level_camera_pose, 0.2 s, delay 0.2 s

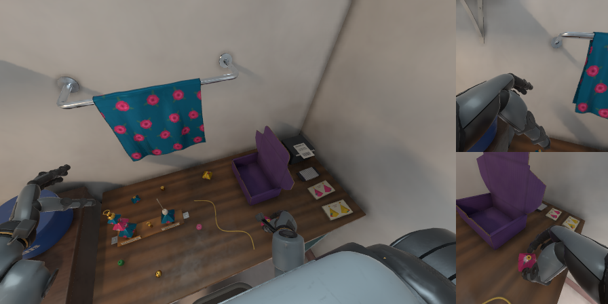R 152 658 242, -33 91 26, 77 10 62, 19, tips 16 21 124, 26 69 125, 6 44 66, -13 41 59. L -398 416 247, 32 62 71, 73 32 -61, 96, tips 17 13 122, 29 -106 123, 6 -107 125, -18 -107 121. Base. Camera 1492, 0 75 66, 100 0 0
R538665311467591526577510562019t500500500i500500500m500500500r500500500 L401604312532562571573532439096t500500500i500500500m500500500r500500500 B500500500

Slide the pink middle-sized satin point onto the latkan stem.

R519656312464591520567510573005t501506499i500494498m500501499 L400604312
